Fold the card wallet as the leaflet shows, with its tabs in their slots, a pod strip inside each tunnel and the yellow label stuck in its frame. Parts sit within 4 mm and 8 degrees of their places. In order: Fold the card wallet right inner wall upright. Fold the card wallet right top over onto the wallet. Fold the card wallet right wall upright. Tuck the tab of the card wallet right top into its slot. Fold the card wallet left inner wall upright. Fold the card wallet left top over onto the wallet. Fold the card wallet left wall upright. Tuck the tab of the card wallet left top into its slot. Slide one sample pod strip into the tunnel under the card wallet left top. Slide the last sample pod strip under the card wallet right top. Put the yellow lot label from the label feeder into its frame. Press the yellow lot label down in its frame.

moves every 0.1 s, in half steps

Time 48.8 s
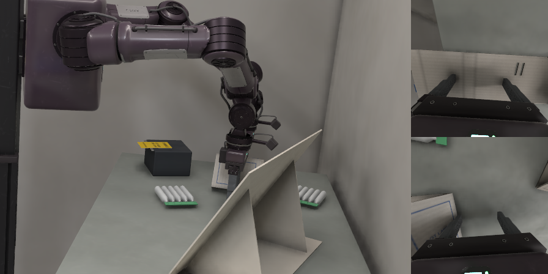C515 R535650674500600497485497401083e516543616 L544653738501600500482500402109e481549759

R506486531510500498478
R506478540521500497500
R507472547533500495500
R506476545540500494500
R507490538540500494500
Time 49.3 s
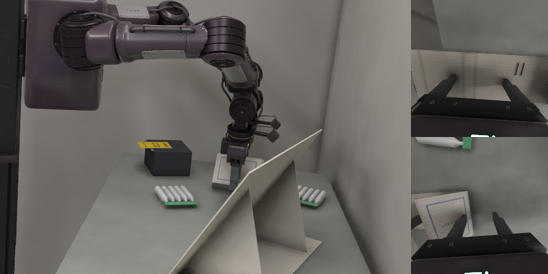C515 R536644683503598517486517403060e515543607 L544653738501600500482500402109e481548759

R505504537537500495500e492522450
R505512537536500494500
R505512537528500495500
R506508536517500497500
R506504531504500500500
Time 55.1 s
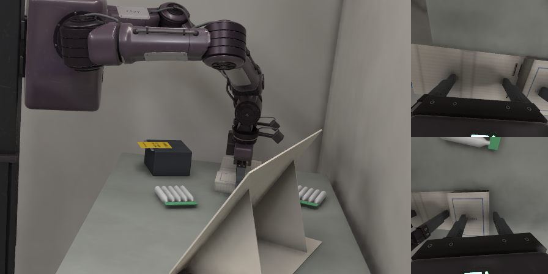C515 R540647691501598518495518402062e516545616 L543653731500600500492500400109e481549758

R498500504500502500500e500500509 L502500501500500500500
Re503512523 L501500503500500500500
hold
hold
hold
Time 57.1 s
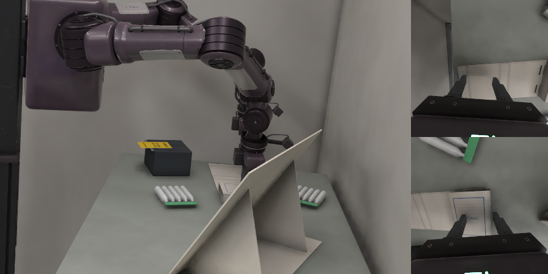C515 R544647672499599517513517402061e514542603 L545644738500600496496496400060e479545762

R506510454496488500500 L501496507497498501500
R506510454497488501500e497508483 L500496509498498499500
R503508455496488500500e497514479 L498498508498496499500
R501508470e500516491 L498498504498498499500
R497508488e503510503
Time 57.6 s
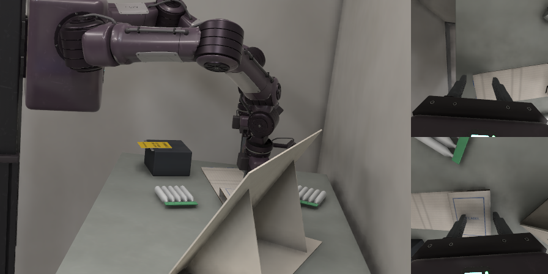C515 R545647664497599516522517404061e512543596 L545643740500600494497494400060e478545764

R497508503e506506516
R497508512e508502526
R497508512497500501500e508506526
R498508505
hold
hold
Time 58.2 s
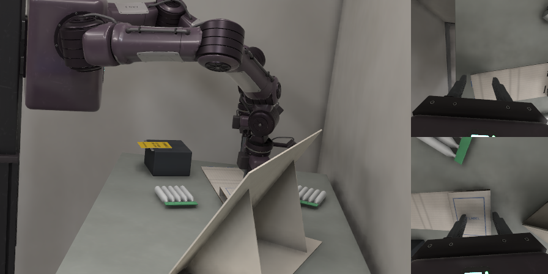C515 R545647666496599516521516404060e513543598 L545643740500600495497495400060e478545763

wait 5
L499500502
hold
hold
hold
R497516501 L472506498500488500500
R497524501 L448514494500478500500
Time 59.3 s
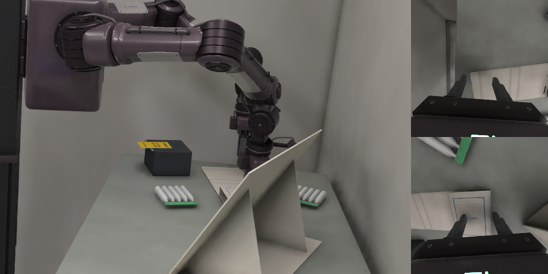C515 R545648666496599516522517404060e513543599 L542644739501600495503495400060e477545765

L439516494500476500500
L443518494498476499500
R496524500 L458524496499482502500
L474530495499488502500
L489532495
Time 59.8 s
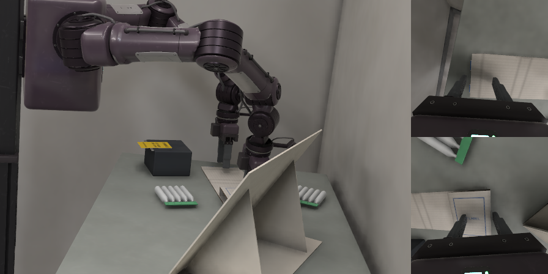C515 R545648666496598517522518404060e512544598 L530650738501600494520494402060e471548775

L498528495
L502516490500500500500
L501506487
L503504484
L504502482
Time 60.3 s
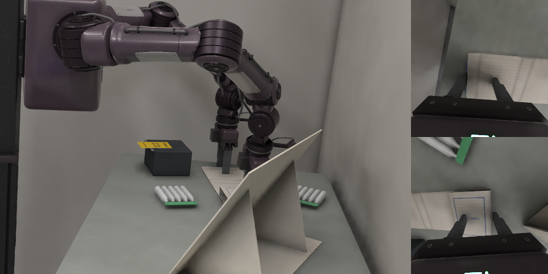C515 R545648666496598517522518404060e513544598 L531653735501600496520496402061e473550773

L503500484
L501496487
L501486487
L501476487
L502470486
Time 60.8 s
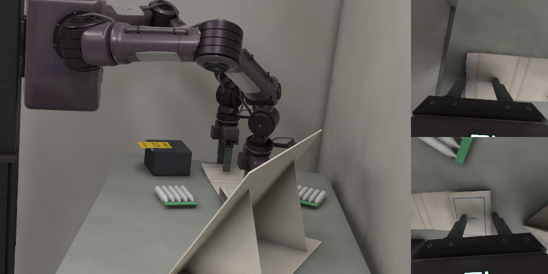C515 R545648666496598517522517404060e513544598 L531650735501600496521496402061e473549773

L503466484
L505462480
L505458476e500474496
L506454468
L508450459
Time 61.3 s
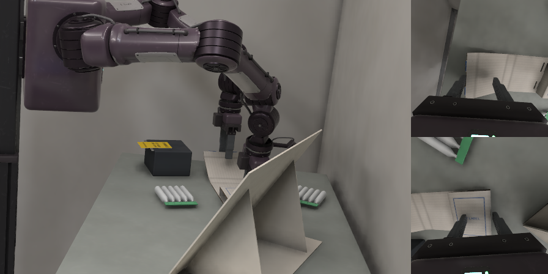C515 R545648666496599517522517404060e512544598 L531639732501600497521497402062e473543772

L512448446
L511454443492502498463
L503476479482502496500
L494500528470502493500
R496524500 L488514554464500492500
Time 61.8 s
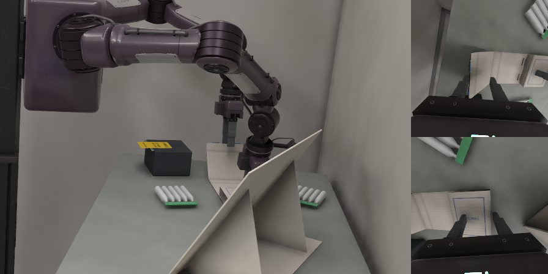C515 R545648666496598518522518404060e512544598 L532632730504598483520482404040e469541776

L489516557464500492500
L491522549466500493500
L492532536464500492500
L494542528464500492500
L496546522466500493500
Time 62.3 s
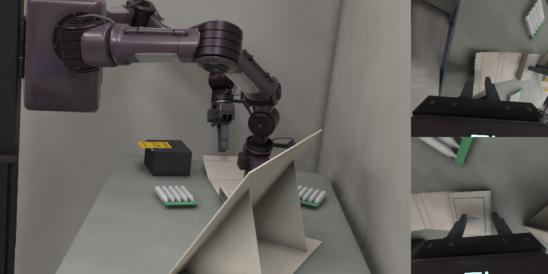C515 R545648666496598517522518404060e512544598 L529640740510587451517450415025e454551791

L498550514468500494500
L499550506470500493500
L503530488482500496500
L505506474
L506492468
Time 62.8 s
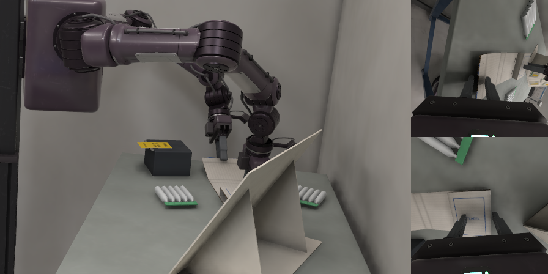C515 R545648666496598517522518404060e512544598 L530648738513577437515436425025e452560792

L505492469504500500500
L506496478513500501500
L503500484520500505500
L502504490525500507500e532478479
L502506496532500508500e538472474
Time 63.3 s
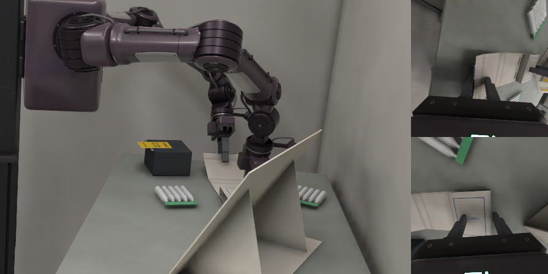C515 R545648666496598517522518404060e512544598 L531647734510586451517450415026e456557789

L500506500534500507500
L500508500536500508497
L500512500538500509500
L500514500538500509500
L501514498538500509500
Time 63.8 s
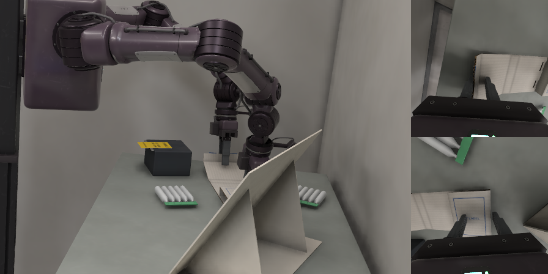C515 R545648666497598517522517404060e513543598 L531649735504598482520482404025e466551780

L500514496538500509500
L501514494538500509500
L501512494534500507500
L502508492
L502504492505500502500
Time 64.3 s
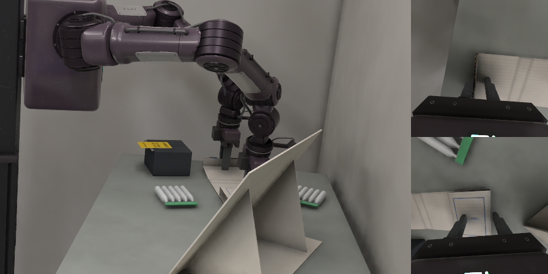C515 R545648666496598517522518404060e513543598 L531650734499600509521509403024e477549766

hold
hold
R500500500500500500500 L500500500500500500500
hold
hold
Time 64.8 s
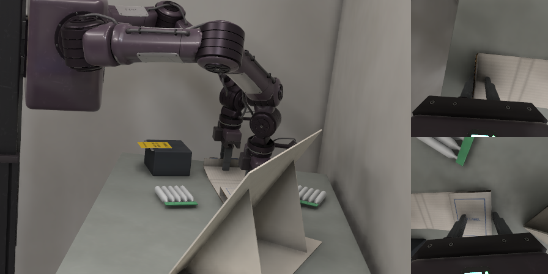C515 R546648666496598518522519404060e512544597 L531650734498600509521509403024e477549766

hold
hold
hold
hold
R496504500 L498502499502500501500
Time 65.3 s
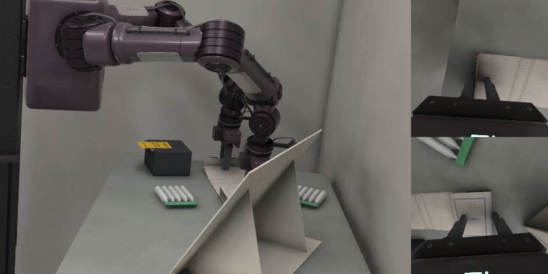C515 R546647666496598518522518404060e512543598 L531650735498600509521509403024e477548766

R494514499496500500500 L498506495516500503500
R492524498494500499500 L499508488530502507500e540500417
R492526498 L499510484535502510500e544498395
L499508482535502510500e537504385
L501506478528500506503e525504397
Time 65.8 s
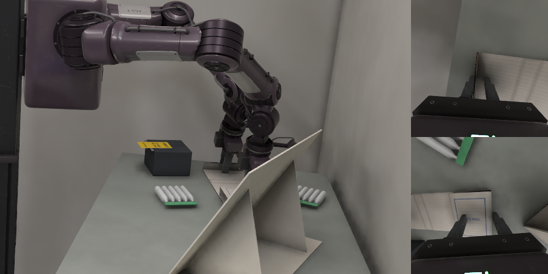C515 R546648666497598517521518404060e513543598 L531651733493593537519538409022e485547746

L503502475518500504500
R492526498493500501500 L503506470496502500503
L503512470473502496500
R491526500 L504516473461502493500
L502520477459500492500
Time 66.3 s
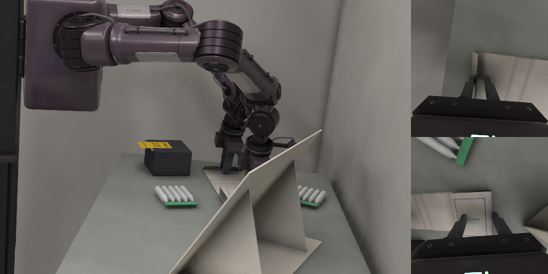C515 R546648666497598517521517404060e513544598 L532651730495596526519527406024e485546746

L501520483464500492500e477512575
L501522487469502495500e479520561
L501520489479502497500
hold
hold
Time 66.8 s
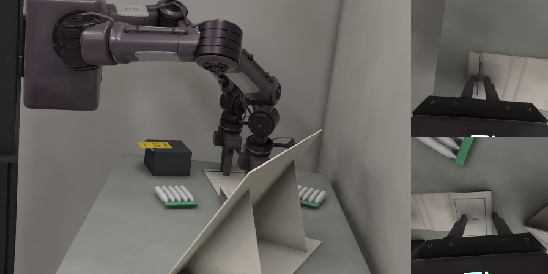C515 R546648666497598517521517404060e513544598 L532653730498599510520510403023e480547759

hold
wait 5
L499514493
L499506493
L499496497496500500500
L498480504492500498500
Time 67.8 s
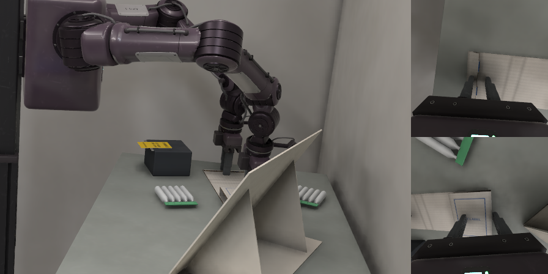C515 R546648666497598518521518404060e513544598 L532652729498600509520509402026e480547760

L495464515488500497500
L494454523482500496500
L493450530478500496500
L493444534472500494500
L493446534472500494500
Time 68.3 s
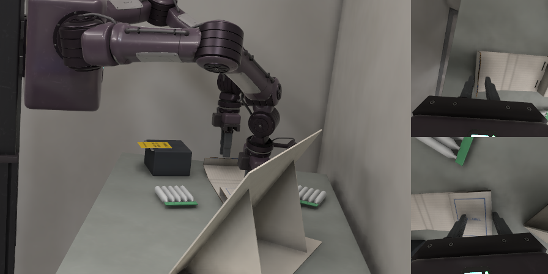C515 R546648666497598518521518404060e513544598 L530639735502600491520491402025e469541776

L494466522482500496500
hold
L500500500499500502500
hold
hold
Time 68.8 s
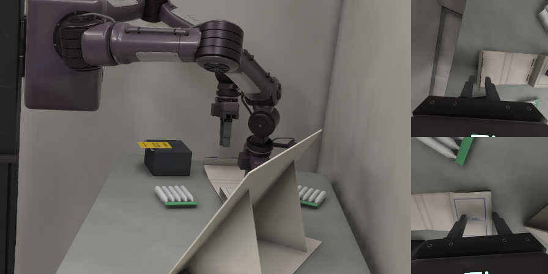C515 R546648666497598518521518404060e513544598 L530635738504599483520483403025e464540781

L499502502
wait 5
L502502501
hold
hold
hold
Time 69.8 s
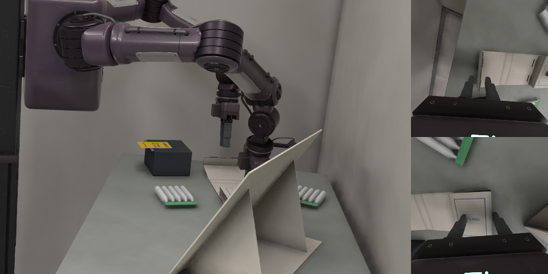C515 R546648666497598517521518404060e513544598 L530635738504599483520483403025e465541781

L495522524502500501500
L493546543
L495558535502500501500
L500558515504500500500
L501552498
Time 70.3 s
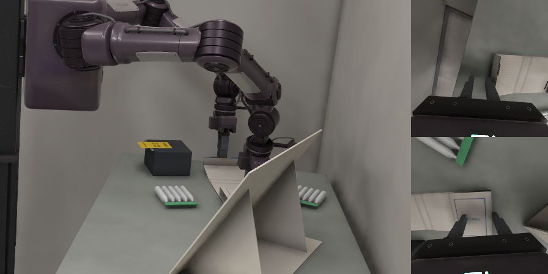C515 R546648666497598517521518404060e513544598 L529648744503599486520486403025e465546781

L502540490
L502514481496500498500e508506493
L505484476492500498500e501492498
L505460474488500497500e493486506
L508450464486502498526
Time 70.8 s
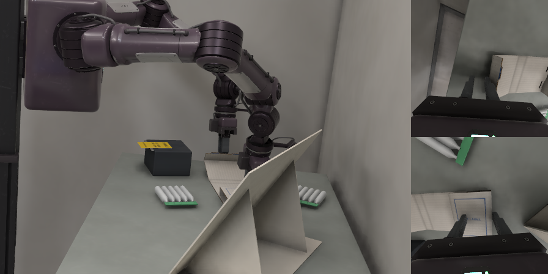C515 R546648666497598517521517404059e512544598 L530646740504598480520480404024e465546781

L508448453486502498500
L511456443488500497540
L513472433495500498540
L514490432502500501540
L513508433507500503540
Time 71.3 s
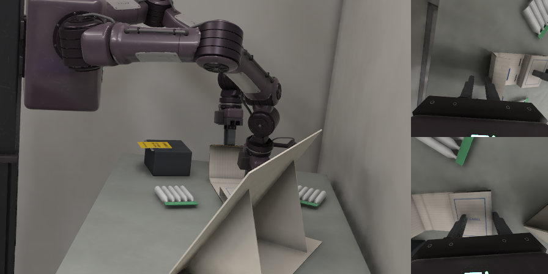C515 R546648666497598517521518404060e513544598 L533638725505597476519476405030e468544778

L510524439512500503540
L511538443513500501540
L509548456513500501533
L506546472508500502500
L502534486504500502500
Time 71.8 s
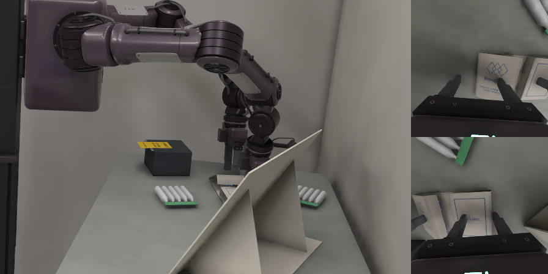C515 R546648666497598518521518404060e513544598 L536648713503599486520486403085e478548764

L497502512502500501500
L492472536503500499500
L489470552508500502500
L488486556512500503500e492476507
L490512546512500503500
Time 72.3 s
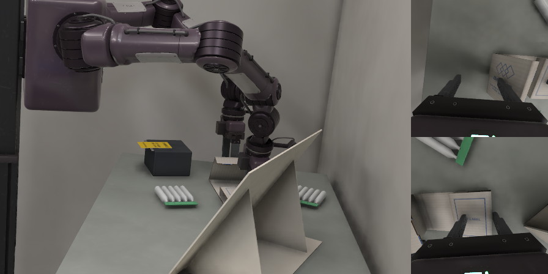C515 R546648666497598518521518404060e512544598 L534644723502600492520492402085e476544767

L493534534514500504500
L495546524514500504500
L498546514513500501500
L499530502
L502510492
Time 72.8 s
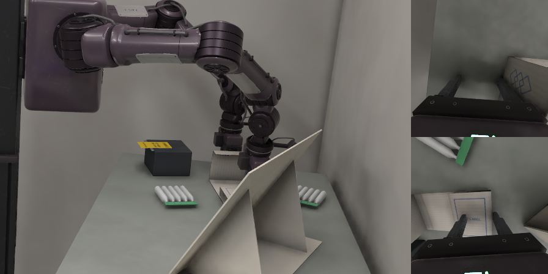C515 R546648666497598518521518404060e512544598 L533653728500600502520502402084e479548763

L502502486
L504502482
L504498482
L504496482
L505492480
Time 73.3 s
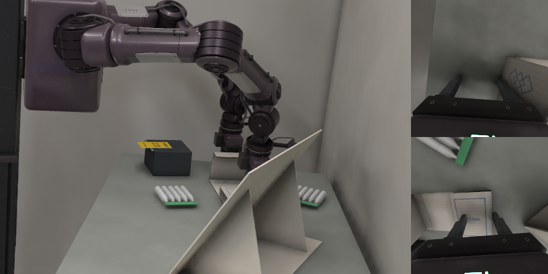C515 R546648666497598517521517404060e512544598 L533653727500600503520503402082e479548762

L504488478494502499500
L505486476
L505484476
L505484474
L505486469
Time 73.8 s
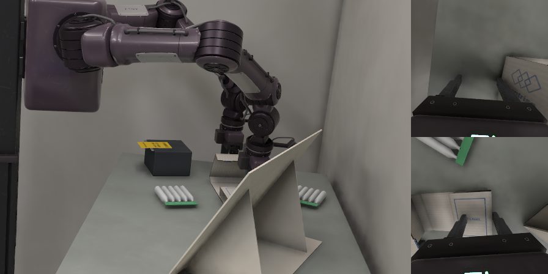C515 R546648666497599517521517404059e512544598 L533650726499600503520503402082e479547761

L506488468
L506488468490500498478
L508480459478500494500
L509474451468500494500
L509478456463500494500
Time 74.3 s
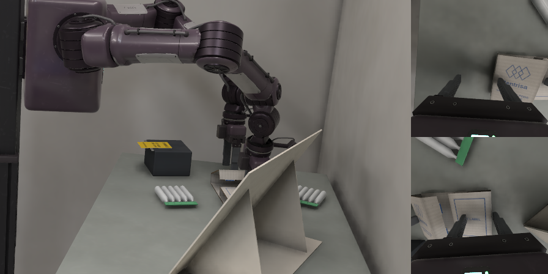C515 R546648666497598518521518404061e512544598 L535645717502599487519487403078e478546765

L508488464462500491500
L507506466462500491500
L508514464464500492500
L507512466472500494500
L506506468482500496500
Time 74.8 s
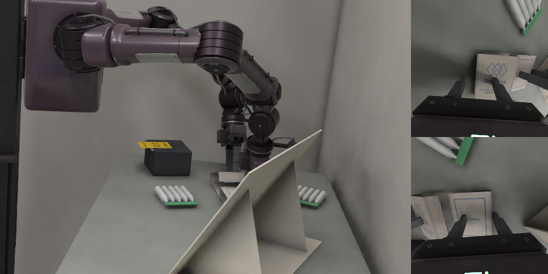C515 R546648666497598517521518404060e512544598 L537647708508590458517457411059e472554774

L504502471494500499500
L505500476506500501500
L504498482518500504500
L503500488522500504500
L501500494514500502500
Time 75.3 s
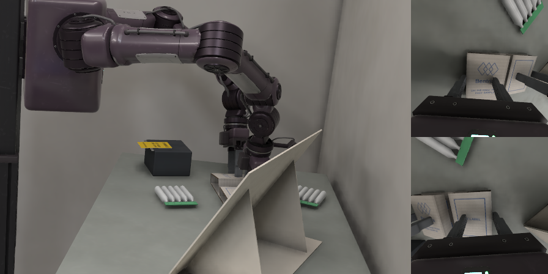C515 R546648666497598518521518404060e512544598 L538647703507594468518467407060e476553767

hold
hold
L499500502500500500500
hold
hold
hold
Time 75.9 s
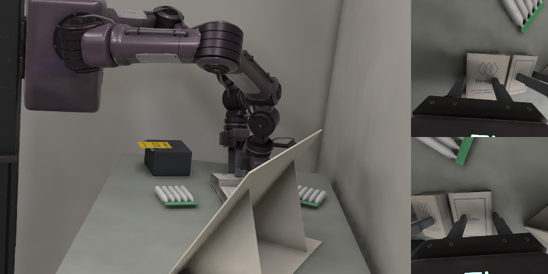C515 R546648666497598518521518404060e512544598 L538647702506595469518468407060e477553766

L501500498504500502500
L501500494508500502500
L502500490508500502500e515488472
L502500490508500502500
L501500487508500502500
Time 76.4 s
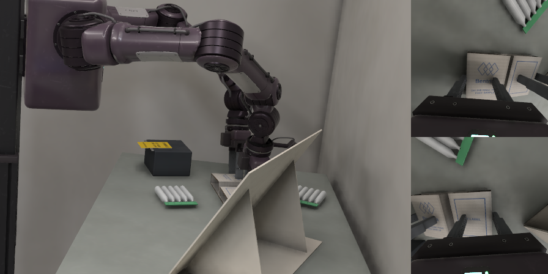C515 R546648666497598517521518404060e513543598 L538647701505597476519476405061e480550761

L501500487506500501500
hold
L501498494500500500500
hold
hold
hold
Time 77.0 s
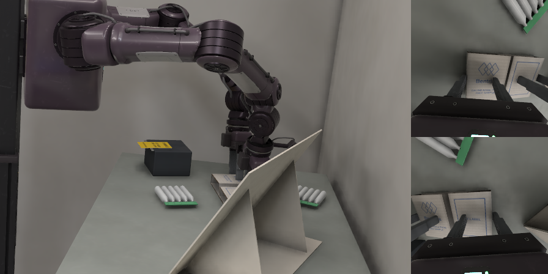C515 R546648666497598517521518404060e513544598 L538647701504598479520479404061e481550758

L501498494500502500500
L501500494504502500500
L501500494506500501500
L501500494505500502500
L500500496502500501500
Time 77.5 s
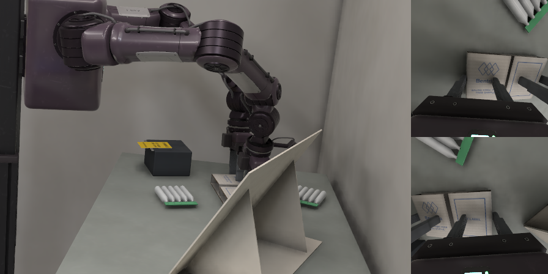C515 R546648666497598517521518404060e513544598 L538647700503599484519484403061e483549755

hold
hold
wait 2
L500500496496500500500
L500500496492500498500
L500498496490500498500
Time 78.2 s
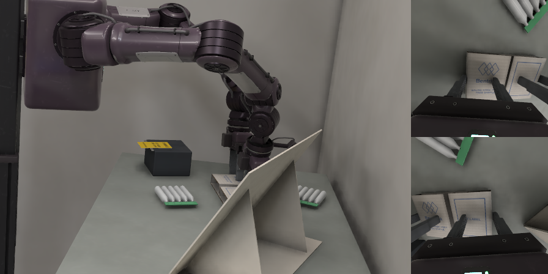C515 R546648666497598518521518404060e513544598 L538647700504598482520482404061e482549756

L499498497490500498500
hold
L499500497
hold
hold
hold
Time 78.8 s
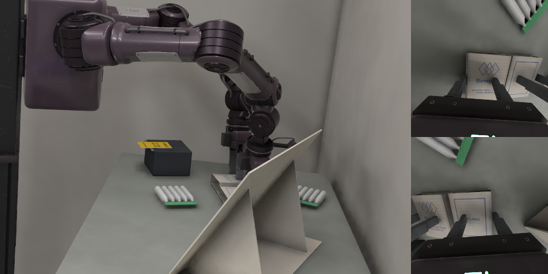C515 R546648666497598518521518404060e513544598 L538647700505598479520478404060e481550759

L499502497502502501500
L499502497505502502500
L500502496506500501500
L502502496506500501500
L501502498505500502500
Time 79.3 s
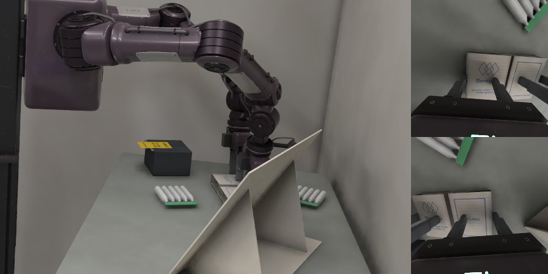C515 R546648666497598518521518404060e513544598 L538647700503599485519484403060e482549755

L501502498504500502500
L501502498503500499500
hold
hold
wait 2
L501502498496500500500
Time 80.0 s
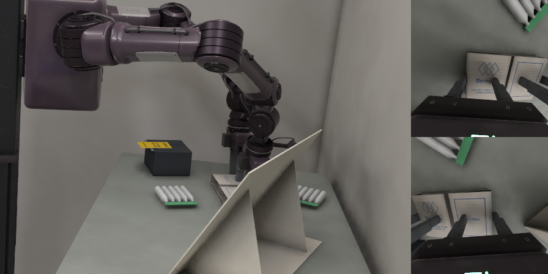C515 R546648666497598518521518404060e513544598 L538647700503599486519486403060e483549753

L501502498494500499500
L499500497492500498500
L499500497492500498500
L497500501
L498502504
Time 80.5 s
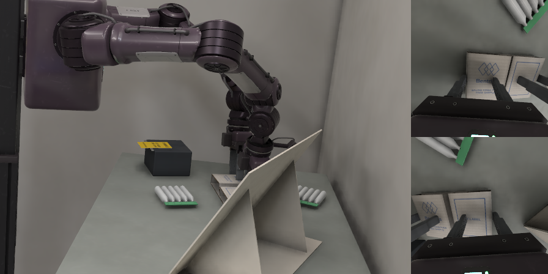C515 R546648666497598518521518404060e513544598 L538647700504598481520481404060e482549757

hold
hold
hold
L497502501498500499500
hold
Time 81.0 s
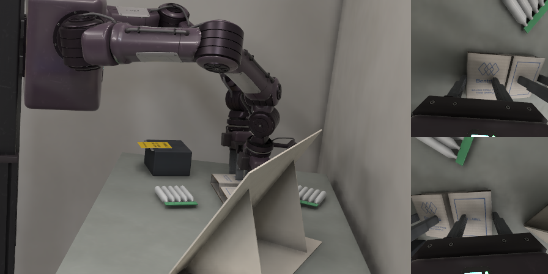C515 R546648666497598518521518404060e513544598 L538647701504598481519481404060e481549757

hold
L500502500
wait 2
L500502500502500501500
L500502500504500502500
L500502500506500501500
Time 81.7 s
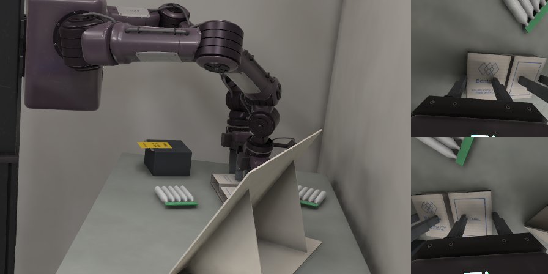C515 R546648666497598518521518404060e513544598 L538647701503598483520482404060e482549756

L500502500506500501500
hold
L500504500502500501500
hold
hold
